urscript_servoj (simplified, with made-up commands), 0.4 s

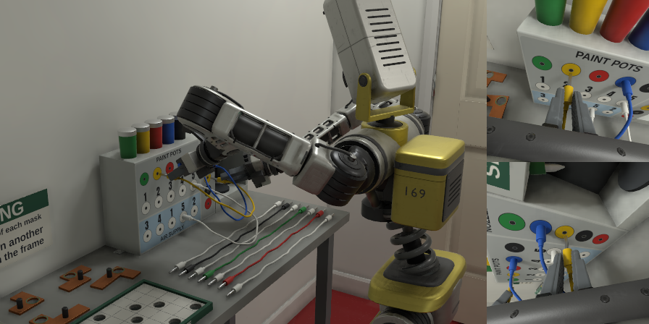R joints 91 52 -118 112 -15 -31 -12, 556 -127 135, 82 47 -33, 0 -57 -82, 13. L joints 121 27 -127 113 46 -60 -74, 557 106 215, 82 -1 -57, -1 -100 0, 13. Torso joints 382. Base. Camera -439 1338 756, 51 -80 -31, -84 -54 0
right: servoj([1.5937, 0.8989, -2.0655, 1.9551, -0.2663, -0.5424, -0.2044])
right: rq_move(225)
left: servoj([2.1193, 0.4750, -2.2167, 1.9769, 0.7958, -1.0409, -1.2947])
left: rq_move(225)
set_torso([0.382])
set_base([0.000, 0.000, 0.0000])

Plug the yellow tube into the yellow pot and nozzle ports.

right: servoj([1.5941, 0.8567, -2.0635, 1.8689, -0.2776, -0.4956, -0.1682])
right: rq_move(254)
left: servoj([2.0932, 0.4565, -2.2181, 1.8945, 0.8038, -0.9962, -1.3322])
left: rq_move(255)
set_torso([0.383])
